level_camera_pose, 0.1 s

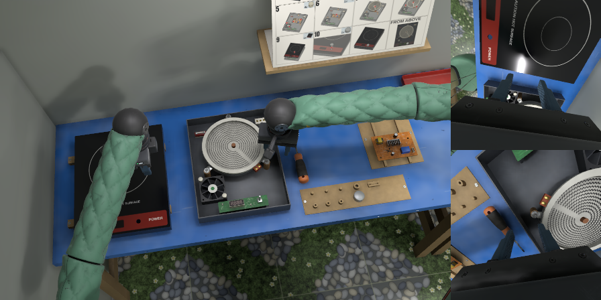R 95 1308 676, 0 100 1, -99 0 16, 50. L -283 1233 607, 0 100 0, -14 0 99, 52. Base. Camera 1415, -4 89 46, 100 5 0
R524827419500600501401500516050 L429808402500600500486500599052 B500500500

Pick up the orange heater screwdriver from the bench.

R534827420500600501400500499050
